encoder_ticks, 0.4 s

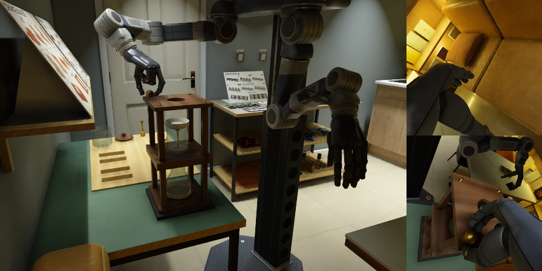R joints 14 88 -84 52 121 -99 -96, 499 -36 385, 0 0 -100, -75 66 0, 34, tips 15 22 124, 24 71 125, 6 71 125, -10 40 66, -21 39 59. L joints 84 -6 -8 123 17 -84 -27, 224 481 237, 0 0 -100, -70 -72 0, 96, tips 15 12 123, 21 -106 124, 4 -106 125, -13 -107 122, -28 -104 102. Torso joints 765. Base. Camera 853 857 547, -51 -80 -32, -85 53 0
2204,3050,1095,2639,3429,921,952,34,15,22,124,24,71,125,6,71,125,-10,40,66,-21,39,59,3003,1977,1959,3452,2243,1088,1738,96,15,12,123,21,-106,124,4,-106,125,-13,-107,122,-28,-104,102,765,0,0,2048

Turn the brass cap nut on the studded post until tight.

2084,3067,1063,2499,3390,763,682,34,15,22,124,24,71,125,6,71,125,-10,40,66,-22,39,59,3003,1976,1959,3452,2243,1089,1737,96,15,12,123,21,-106,124,4,-106,125,-13,-107,122,-28,-104,102,765,0,0,2048
